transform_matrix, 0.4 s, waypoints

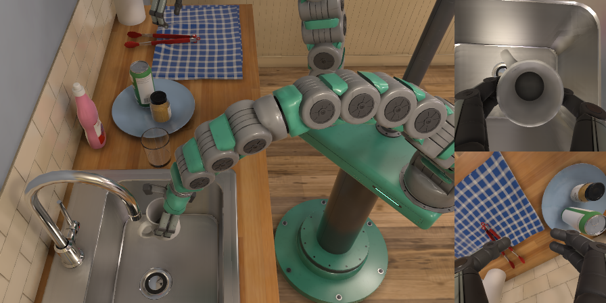R 344 -624 1138, 3 1 -100, 94 35 3, 60, tips 0 -39 137, 12 38 139, -12 38 139. L 716 -188 933, 30 -26 -92, -66 -75 0, 69, tips 0 44 145, 12 -42 146, -12 -43 146. Camera 932 310 1847, -41 -47 -78, -75 66 0
right matrix: -0.346 0.938 0.030 0.344 0.938 0.346 0.011 -0.624 0.000 0.032 -0.999 1.138; gripper: 0.060; thumb: 0.000 -0.039 0.137; index: 0.012 0.038 0.139; middle: -0.012 0.038 0.139
left matrix: 0.691 -0.659 0.297 0.716 -0.603 -0.753 -0.265 -0.188 0.398 0.004 -0.917 0.933; gripper: 0.069; thumb: 0.000 0.044 0.145; index: 0.012 -0.042 0.146; middle: -0.012 -0.043 0.146

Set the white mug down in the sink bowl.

right thumb: 0.000 -0.040 0.137; index: 0.012 0.039 0.139; middle: -0.012 0.038 0.140
left matrix: 0.691 -0.655 0.305 0.714 -0.598 -0.756 -0.268 -0.188 0.407 0.003 -0.914 0.842; gripper: 0.055; thumb: 0.000 0.009 0.136; index: 0.012 -0.013 0.140; middle: -0.012 -0.013 0.140
